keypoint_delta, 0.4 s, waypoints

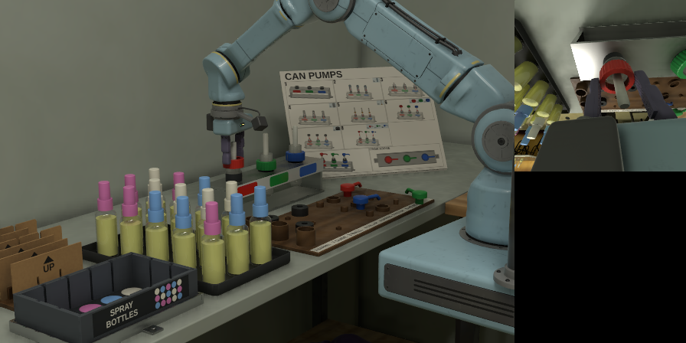R -69 381 1789, -1 100 1, 48 0 88, 44. Base. Camera 1298, 0 22 97, 100 2 0

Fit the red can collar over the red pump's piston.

R500521501503499504497500493 B500500500
